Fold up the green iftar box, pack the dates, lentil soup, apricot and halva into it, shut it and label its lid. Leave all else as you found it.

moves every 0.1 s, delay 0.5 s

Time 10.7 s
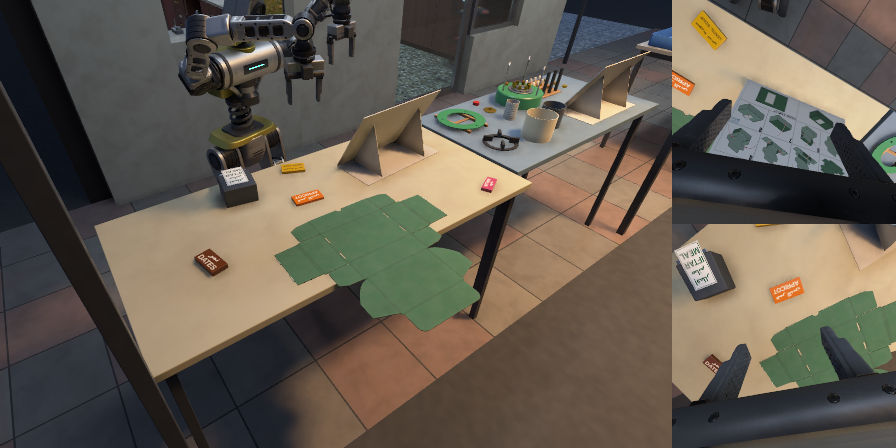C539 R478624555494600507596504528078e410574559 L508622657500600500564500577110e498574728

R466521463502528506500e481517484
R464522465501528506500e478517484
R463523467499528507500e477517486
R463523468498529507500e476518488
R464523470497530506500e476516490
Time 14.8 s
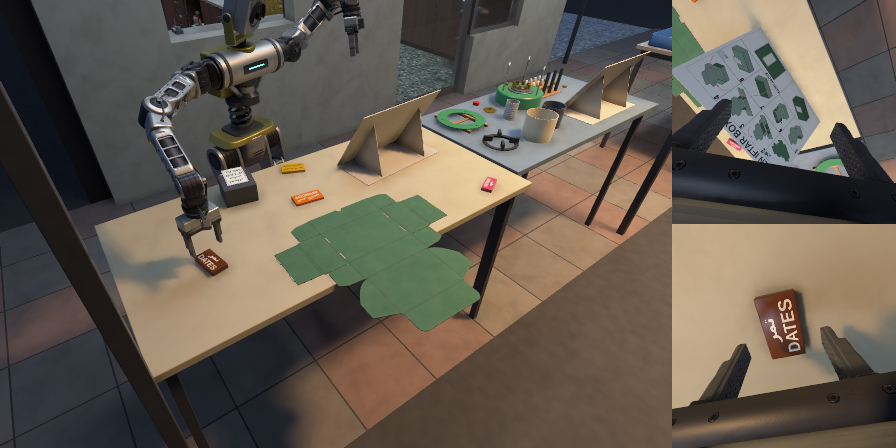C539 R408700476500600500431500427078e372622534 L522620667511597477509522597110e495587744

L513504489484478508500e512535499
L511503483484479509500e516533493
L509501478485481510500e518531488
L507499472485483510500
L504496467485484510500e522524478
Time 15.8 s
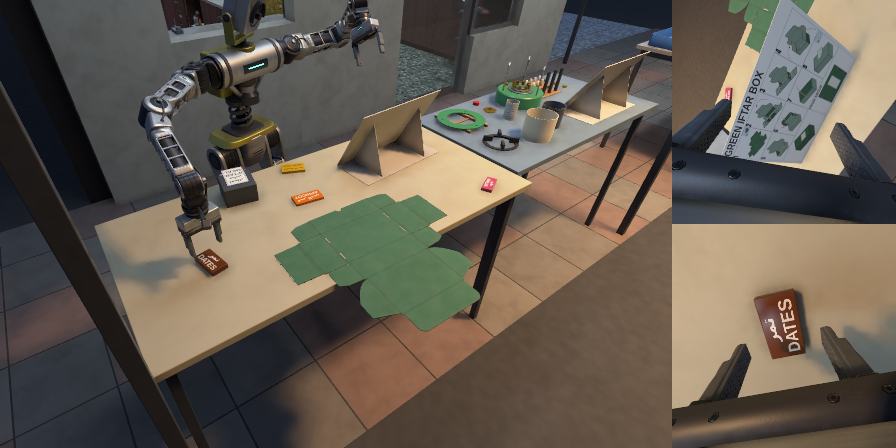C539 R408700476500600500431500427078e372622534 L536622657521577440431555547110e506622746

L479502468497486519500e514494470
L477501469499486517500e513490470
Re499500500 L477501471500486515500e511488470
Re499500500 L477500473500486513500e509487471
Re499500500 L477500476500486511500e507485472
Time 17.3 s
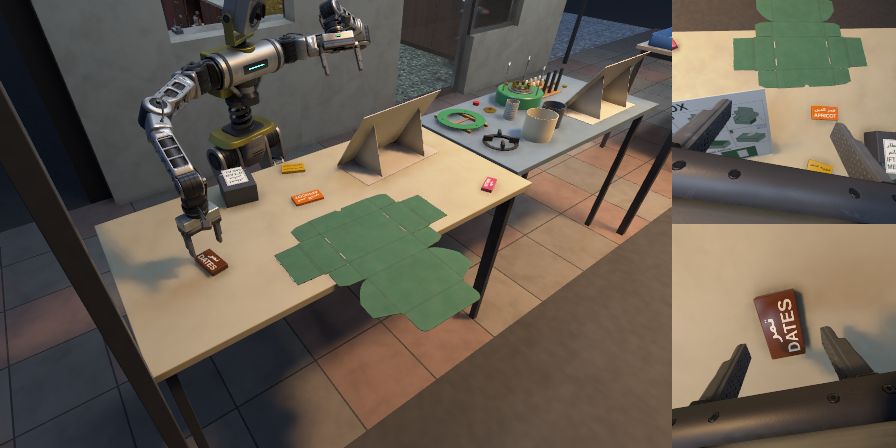C539 R408700476500600500431500427078e372622534 L510618610523577441406503467110e526612699

L495500496499494500500e497491493
L496500497500496500500e498493495
L498501499500498500500
L499500499500499500500
hold
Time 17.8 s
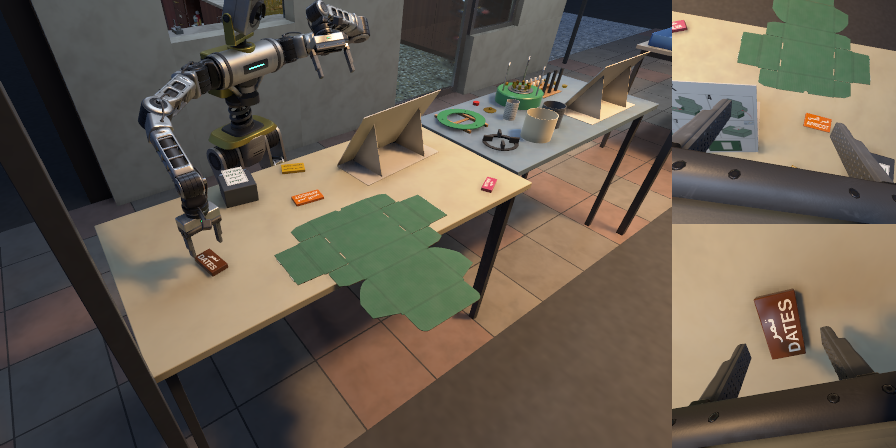C539 R408700476500600500431500427078e372622534 L504618605532578446414500450110e525603691

L500500500
hold
hold
R500511502
R499523504
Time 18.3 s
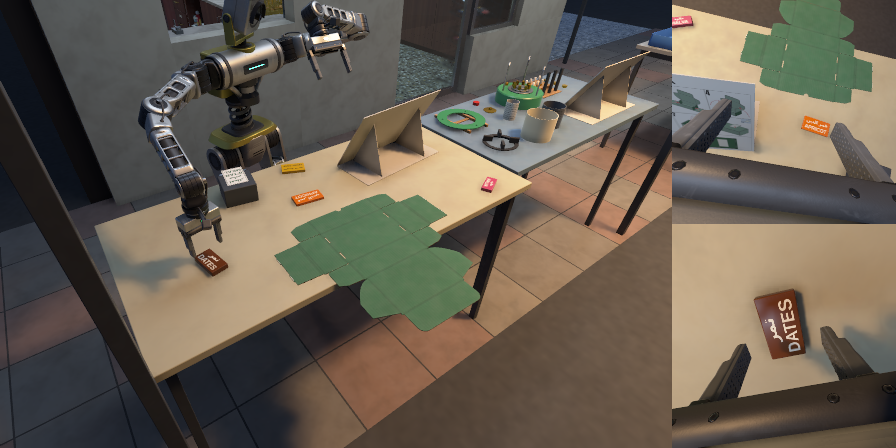C539 R408700476500600500431500427078e372622534 L503618604535577447417500445110e524600688

R498527505500501500500
R499526505
R500524503
R500521501500500500497
R500515500
R499508499499500500497
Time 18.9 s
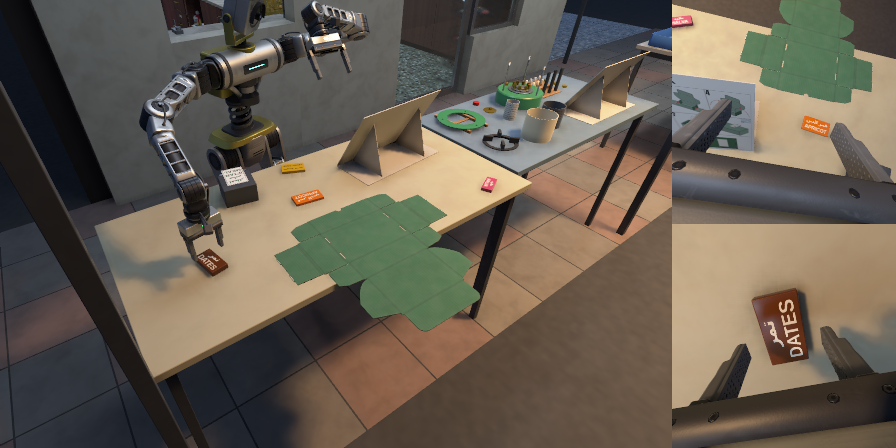C539 R408706477500600500431500427078e373624534 L503619604535577447417500445110e524600688

R500503500
R500501500500500500497
R500500500
R500500500500500500497
hold
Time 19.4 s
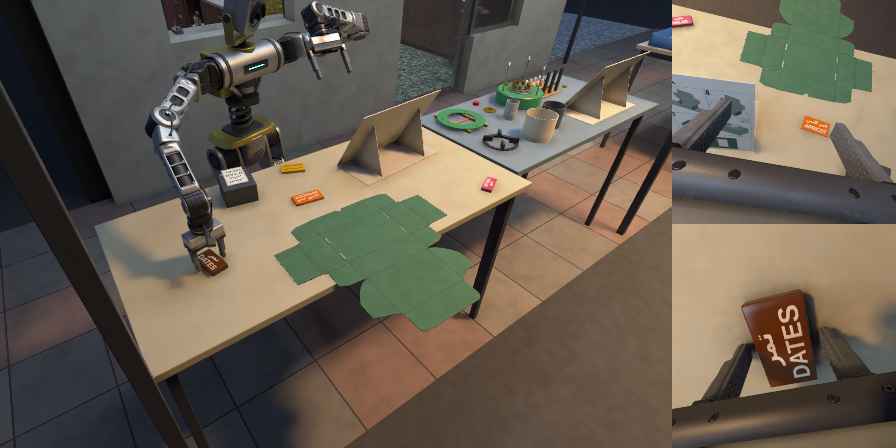C539 R408717478500600500431500428072e375630534 L503619604535577447417500445110e524600688

R500500500500500500497
hold
R500500500500500500497
hold
R500500500500500500497
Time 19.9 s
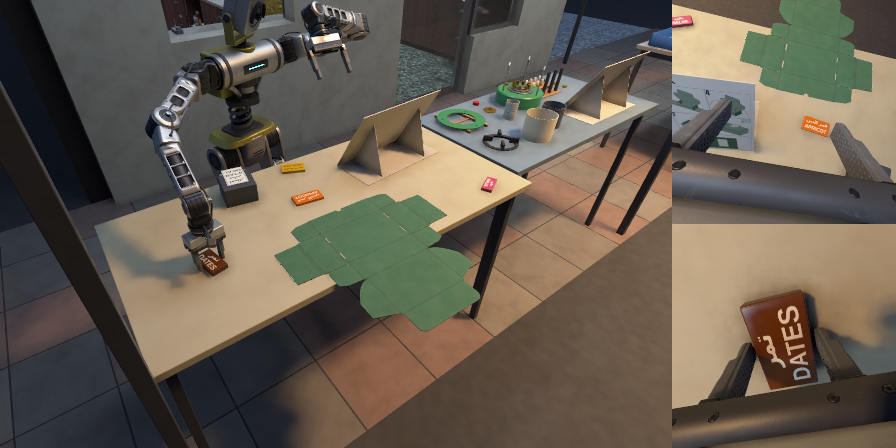C539 R408718478500600500431500428066e375631534 L503619604535577447417500445110e524600688

hold
R500500500500500500497
hold
hold
hold
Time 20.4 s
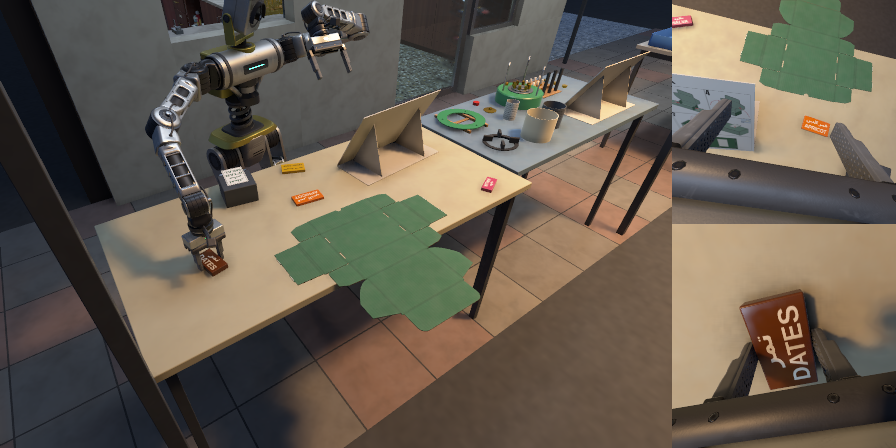C539 R408718478500600500431500428057e375631534 L503619604535577447417500445110e524600688

R500492500
R502484502
R510479514e487481500
R519479528501501500500e486477500
R525485537501502500500e487486502
R528493540501502501500e492494501
R529498541501502501500e499497500
R530500541501502501500
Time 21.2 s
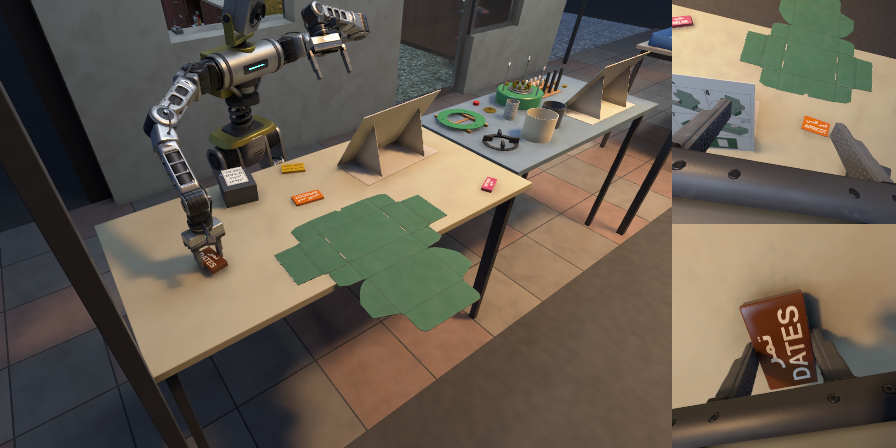C539 R408714478500600500431500428056e374629534 L503619604535577447417500445110e524600688

R529501541501502502500
R529502541501502503500
R528503541500502503500
R527503541500503503500
R526502542500503503500
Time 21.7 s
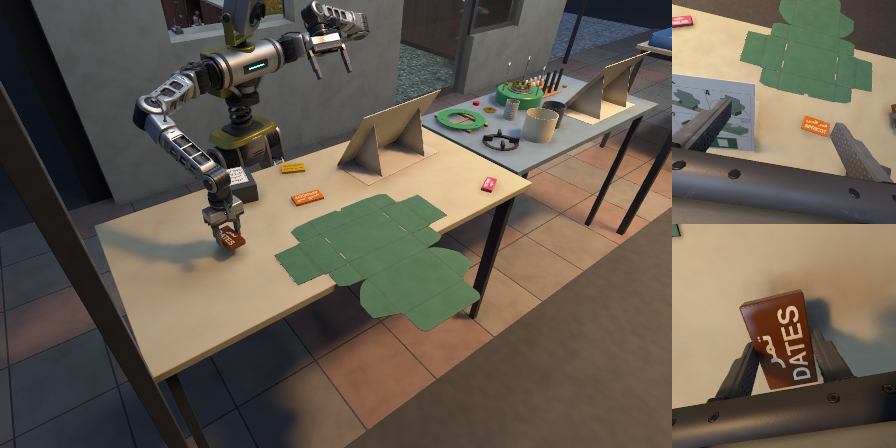C539 R421708498499600501429500430056e368622535 L503618604535577447417500445110e524600688

R525502543499503502500
R522501544499503502500e525497500
R519501545500504501500e526496502
R516500547500504500500
R512499548499504499500
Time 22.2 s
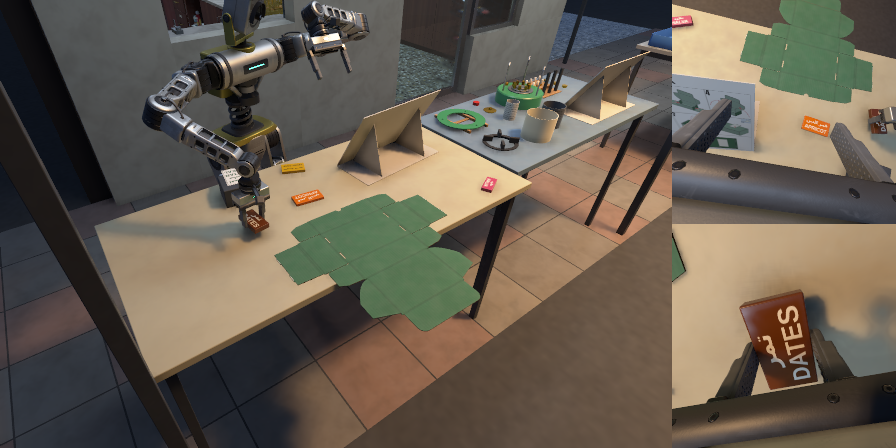C539 R436709520494600501426496433056e377621534 L503619604535577447417500445110e524600688

R509497549499504498500
R505498550500505497500
R503498550501505496500
R501500549501504496500
R500504543500504496500
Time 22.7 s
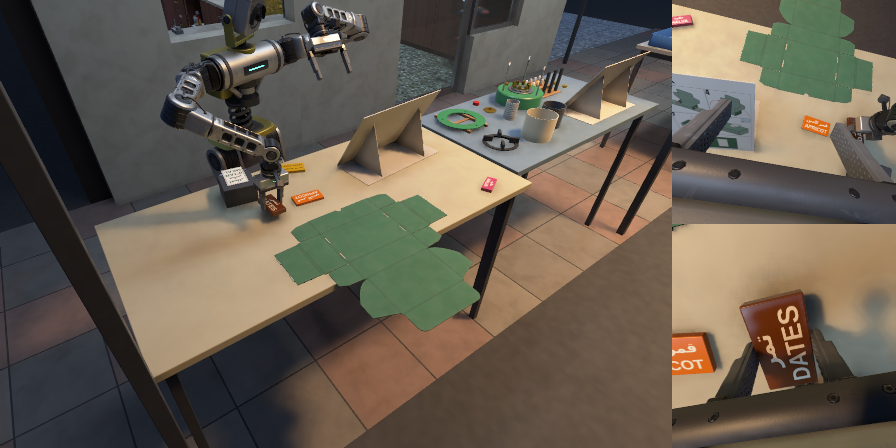C539 R447710545491600500422493438056e390620534 L503619604535577447417500445110e523601688

R499508534500504497500
R499514519501502498500
R499518506
R499514500
R500508499
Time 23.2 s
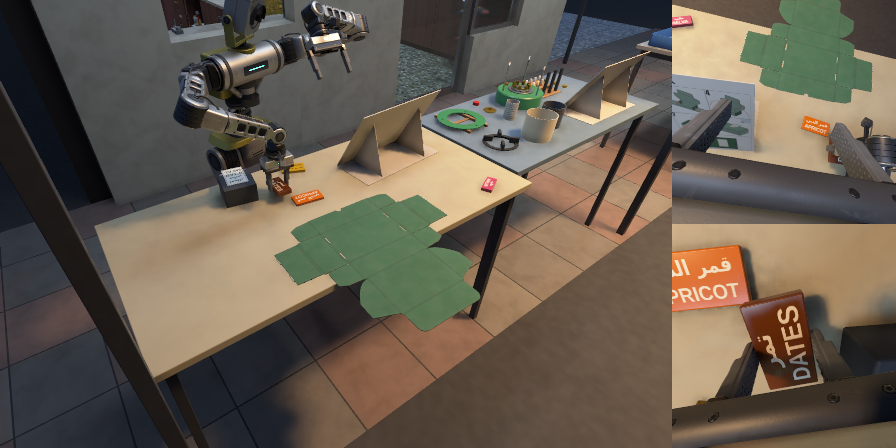C539 R449709572497600500417497444056e399620536 L503619604535577447417500445110e523600688

R500504499
hold
hold
R500500500500500500518 L498506493503496497500
L496514485507492493500
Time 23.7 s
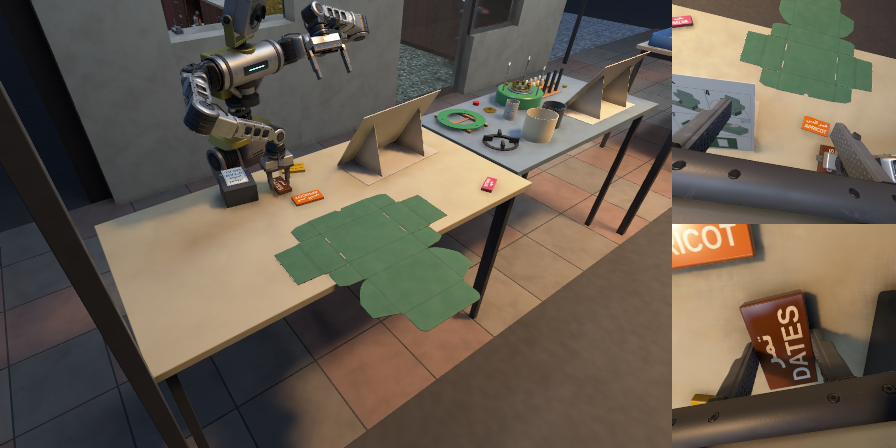C539 R449716582500600500415500447056e404626537 L503619604535577447417500445110e523600688

R500499499 L493521475510489490500
R500496499 L493526470510486488500e476479447
R500485500 L495530468507487488500e472482450
R500473499500500500460 L497531468503489490500e472488457
R504465488499500500460 L500532468498492493500e479500465
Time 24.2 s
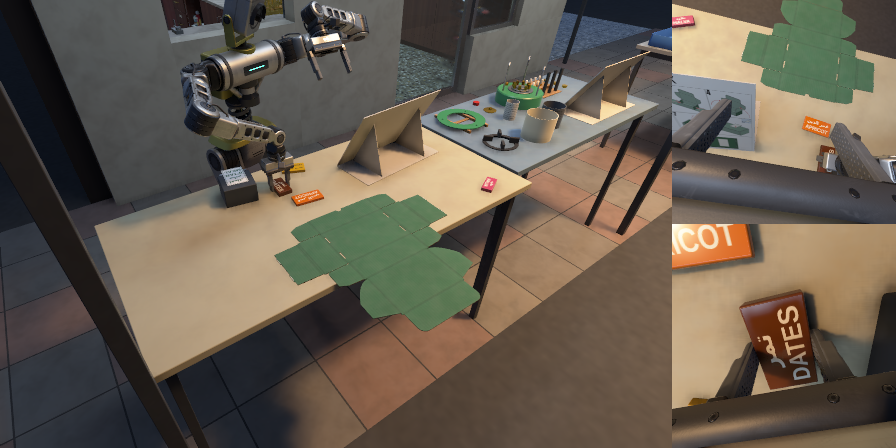C539 R449718582500600500415500447068e404627537 L503620604537578449418502443110e523600686

R507463474499500500460 L503533468493496496500e489512474
R510472461499500499460 L507536468490500501500
R512482453499499499500 L511537469488503504500
R513490449498499500500 L513537470488506506500
R513493447498500499500 L515536471490507507500
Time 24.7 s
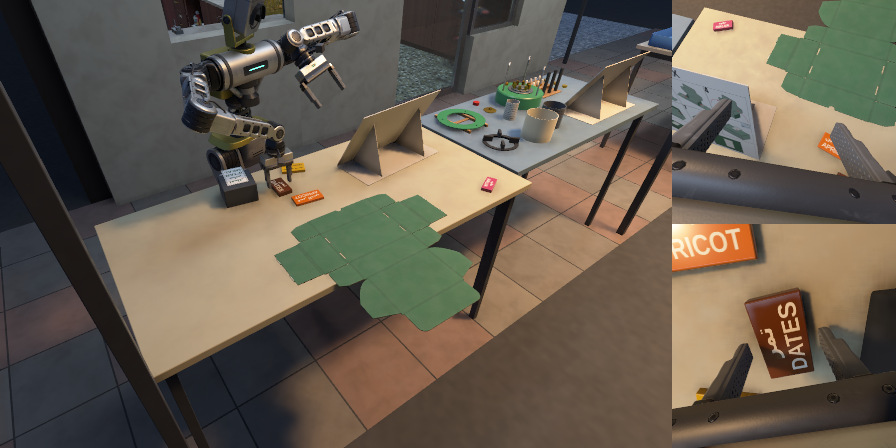C539 R449711581500600500415500447072e403623537 L500634588561574472436527428110e511592660

R513494447498500499500 L517536472493508507500
R513495447498499499500 L517536473495509506500
R514495447498499499500e505498501 L517537474498509506500
R514494447498500499500e507499501 L517537474501509506500e499522495
R513494447498500499500 L517538475502509505500
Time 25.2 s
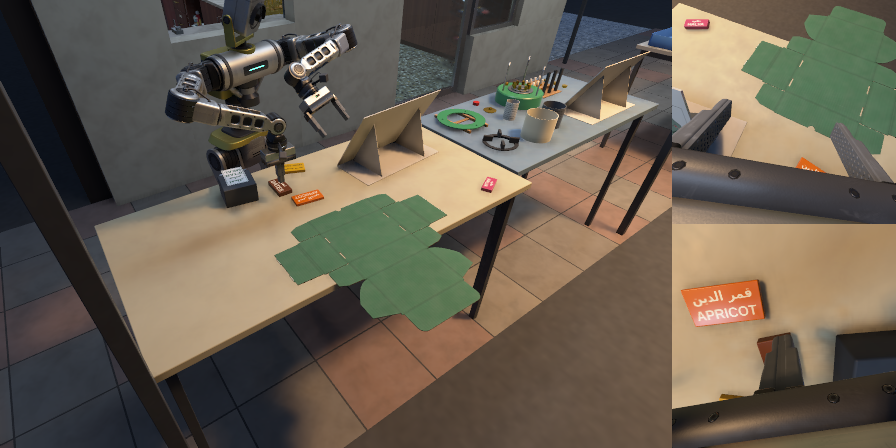C539 R455698560501600498416500446000e393616535 L504653571561569460436513425110e511603652

R512495448498499499500 L516539477503508504500
R513495448498499498500 L513543480503507504500
R513495449 L511543484503506503500
R511495457498500499500 L508537490502505502500
R508496468 L504528495
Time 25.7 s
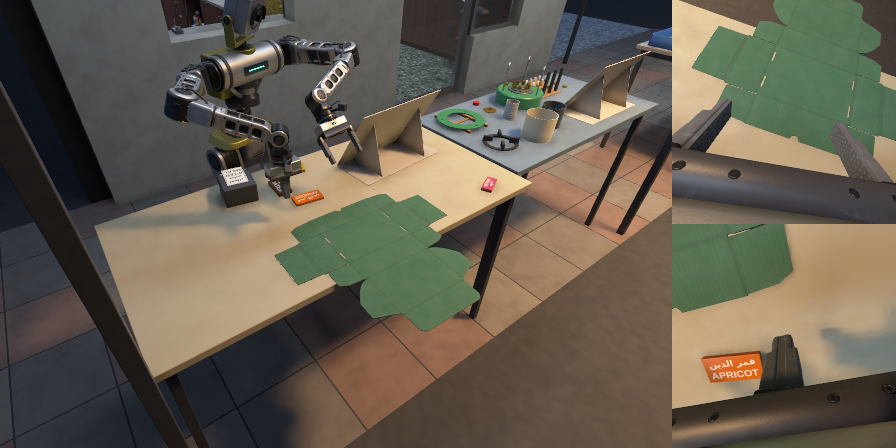C539 R463694531503600495416500446000e393616535 L514673556546572448424501435110e513617650

R505498483 L502515499
L501505500500500500500
R500500499499500500500
hold
R499502501 L500502500
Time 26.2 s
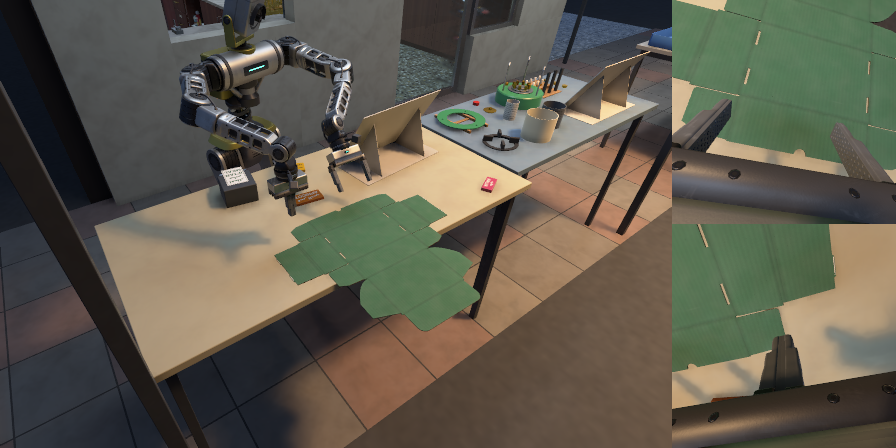C539 R469692504505600493416501445000e403620537 L520695546536577447417500444110e508631644

R496515504501500501500 L499514499
R492530508503500502500 L498527497
R491537510504500502500 L497533495
R491536510504500502500 L498532496
R491535510503500502500 L498526498
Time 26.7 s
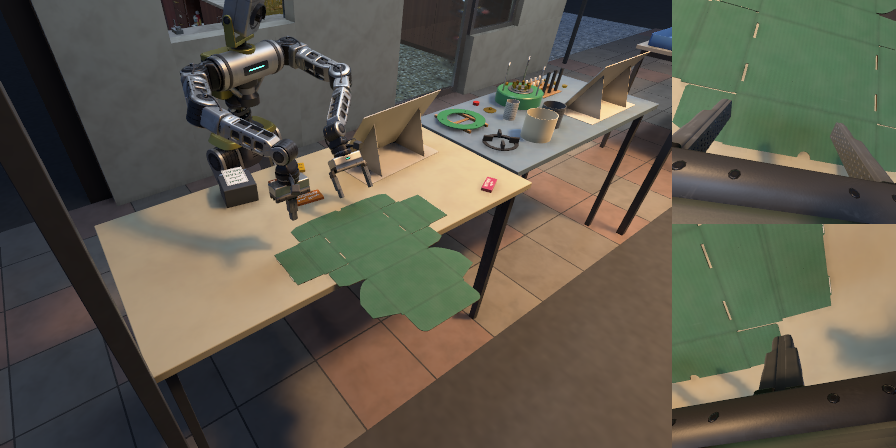C539 R471691500505600492416500445000e406621538 L521699546535577447417500445110e507634643

R492534510503500502500 L499518500
R495525507502500502500 L500509500
R500515503
R502511501 L500502500
R502510500
